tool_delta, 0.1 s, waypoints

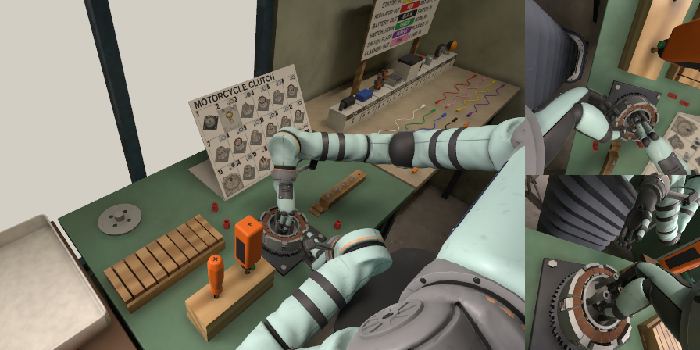R 94 649 572, -2 100 0, -1 0 -100, 14, tips 12 20 104, 13 57 105, 5 38 53. L 129 593 476, -34 23 91, -3 -97 24, 18, tips 13 -24 104, 20 -54 105, 6 -55 105. Base. Camera 709, 4 65 76, 100 -6 0

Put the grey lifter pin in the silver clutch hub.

R499500467500500500501t500500500i500500500m500500501 L500500500500501500501t500501500i500500500m500500500 B500500500
